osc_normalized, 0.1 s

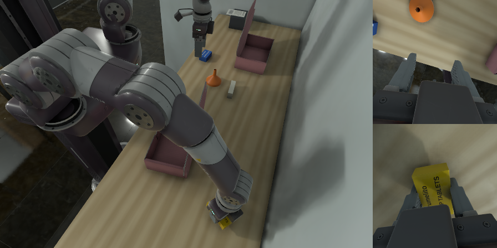R 535 -261 39, 0 0 -100, -68 -74 0, 50. L 331 305 211, 1 0 -100, 1 -100 0, 64. Base. Camera 470 -451 714, -15 58 -80, 97 26 0

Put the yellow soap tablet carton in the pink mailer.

[-0.009, -0.003, 0.141, 0.000, 0.000, 0.000, 0.00, 0.000, 0.000, 0.000, 0.000, 0.000, 0.000, -0.36, 0.000, 0.000, 0.000]
